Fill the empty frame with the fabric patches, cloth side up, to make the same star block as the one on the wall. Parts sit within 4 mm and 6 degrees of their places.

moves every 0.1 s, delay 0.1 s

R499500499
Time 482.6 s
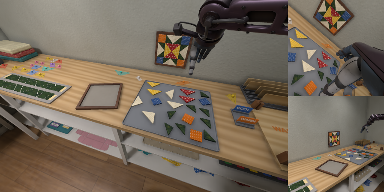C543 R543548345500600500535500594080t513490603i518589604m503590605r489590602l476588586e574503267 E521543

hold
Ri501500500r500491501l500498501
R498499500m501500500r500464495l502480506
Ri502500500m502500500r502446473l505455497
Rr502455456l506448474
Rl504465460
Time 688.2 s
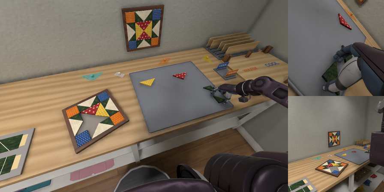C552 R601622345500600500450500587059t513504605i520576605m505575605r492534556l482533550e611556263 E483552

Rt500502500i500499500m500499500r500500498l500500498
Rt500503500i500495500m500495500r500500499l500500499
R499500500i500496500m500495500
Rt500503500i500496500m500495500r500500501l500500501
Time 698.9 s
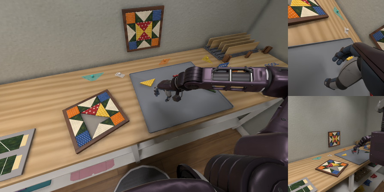C552 R524608336499600500430499571042t513512604i520567606m505567606r492534556l482533550e598546294 E483552

R554499521500527499500
R554500521500527499500
R555500522500527499500
R555500522500527499500
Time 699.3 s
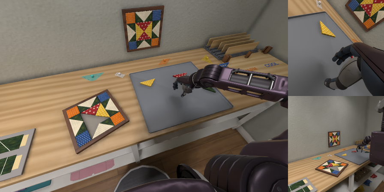C552 R546608345499600500462500592042t513512604i520567606m505567606r492534556l482533550e605550282 E483552

R554499521501527499500
R554499521501527499500
R554500521500527500500
R554503522500527500500
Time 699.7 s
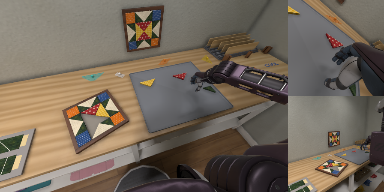C552 R569608354500600500499500600042t513512604i520567606m505567606r492534556l482533550e608551276 E483552

R554507522500527499500
R549512520501525499500
R542515517501521499500
R531519512500516499500
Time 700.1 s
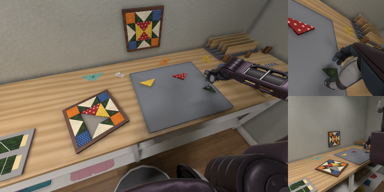C552 R590611362499600500535500594042t513512604i520567606m505567606r492534556l482533550e607551278 E483552

R520520509500510499500
R509513505501505499500
R502505501
hold
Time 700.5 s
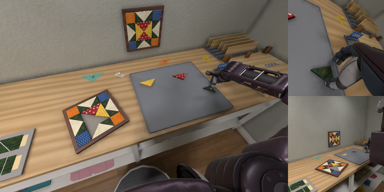C552 R598618366500600500547500588042t513512604i520567606m505567606r492534556l482533550e605551282 E483552

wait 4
R498499500
hold
hold
hold
R499505499499500500500
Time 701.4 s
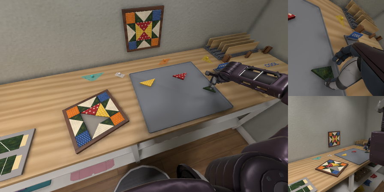C552 R598618366500600501547499589042t513512604i520567606m505567606r492534556l482533550e605551282 E483552

R499510499
R499511499
R498509500
R499506500
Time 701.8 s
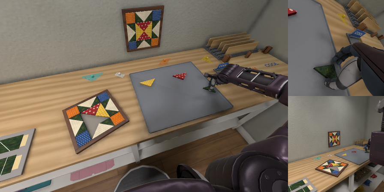C552 R598622365500600500547500589042t513512604i520567606m505567606r492534556l482533550e604552284 E483552

Rt500505500i500495500m500495500
R499501499
R499501499i500495500m500495500
Rt500504500i500495500m500495500
